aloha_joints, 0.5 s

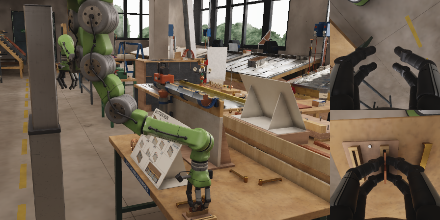R joints 34 -3 20 61 151 93 28, 385 -406 42, -1 -1 -100, -1 100 -1, 0, tips 18 -6 146, 18 8 146, -18 7 146, -18 -7 146. L joints 97 -23 87 50 117 152 -15, 32 590 352, 0 0 -100, -82 57 0, 33, tips 19 24 146, 18 -25 147, -18 -24 147, -18 24 147. Torso joints 822. Base. Camera -129 -1347 647, 36 90 -22, 93 -37 2
[1.693, -0.395, 1.512, 0.876, 2.034, 2.647, -0.266, 0.26, 0.019, 0.024, 0.146, 0.018, -0.025, 0.147, -0.018, -0.024, 0.147, -0.018, 0.024, 0.147, 0.592, -0.044, 0.347, 1.062, 2.639, 1.630, 0.487, 0.00, 0.018, -0.006, 0.146, 0.018, 0.008, 0.146, -0.018, 0.007, 0.146, -0.018, -0.007, 0.146, 0.822, 0.000, 0.000, 0.000]

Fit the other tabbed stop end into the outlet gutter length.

[1.693, -0.397, 1.513, 0.876, 2.034, 2.647, -0.267, 0.26, 0.019, 0.024, 0.146, 0.018, -0.026, 0.147, -0.018, -0.023, 0.146, -0.018, 0.024, 0.147, 0.593, -0.111, 0.433, 1.149, 2.579, 1.771, 0.425, 0.00, 0.018, 0.030, 0.118, 0.018, -0.039, 0.103, -0.018, -0.042, 0.102, -0.018, 0.039, 0.105, 0.822, 0.000, 0.000, 0.000]
